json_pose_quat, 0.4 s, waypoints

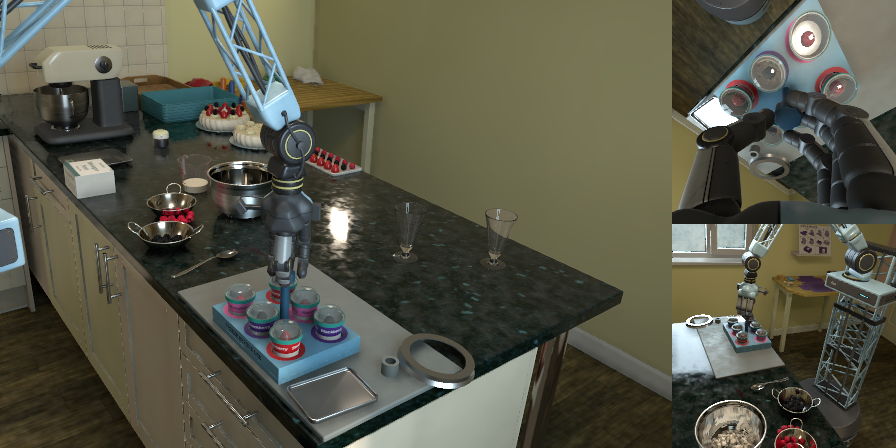R 621 -250 171, 1 -1 -100, 83 56 0, 32, tips 0 -23 174, 30 12 174, 0 32 178, -30 11 174. Camera -228 -998 782, 73 55 -41, 61 -79 5
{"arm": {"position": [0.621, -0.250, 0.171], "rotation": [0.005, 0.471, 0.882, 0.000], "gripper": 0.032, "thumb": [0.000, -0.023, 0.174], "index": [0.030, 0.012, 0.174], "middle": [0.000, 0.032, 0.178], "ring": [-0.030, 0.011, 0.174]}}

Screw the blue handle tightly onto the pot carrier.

{"arm": {"position": [0.619, -0.244, 0.165], "rotation": [0.002, 0.784, 0.621, -0.002], "gripper": 0.017, "thumb": [0.000, 0.000, 0.164], "index": [0.030, 0.010, 0.173], "middle": [0.000, 0.009, 0.173]}}
